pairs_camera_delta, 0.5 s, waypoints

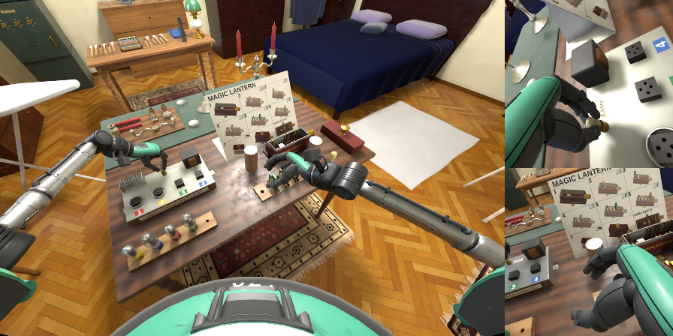R 52 21 542, -73 42 54, 2 -77 64, 52, tips 15 13 124, 24 80 125, 6 80 125, -10 40 66, -21 39 60. L -364 -3 721, 2 64 77, -67 58 -46, 7, tips 15 -35 124, 24 -56 126, 6 -58 126, -10 -42 56, -22 -42 51. Base. Head 0 50. Camera 643, -1 -63 -78

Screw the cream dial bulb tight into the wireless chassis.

R: grip=+1 thumb thumb_x=+0 thumb_y=+0 thumb_z=+0 index index_x=+0 index_y=+0 index_z=+0 ring ring_x=+0 ring_y=+0 ring_z=+0 little little_x=+0 little_y=+0 little_z=-1 | L: position x=-1 y=+0 z=+0 rotation rx=+0.3 ry=+9.7 rz=+10.8 grip=-7 thumb thumb_x=+0 thumb_y=-12 thumb_z=-4 index index_x=-2 index_y=+6 index_z=-2 middle middle_x=+0 middle_y=+7 middle_z=-3 ring ring_x=+0 ring_y=+0 ring_z=+0 little little_x=+0 little_y=+0 little_z=+0 | base forward=+0 left=+0 turn_left=+0.0
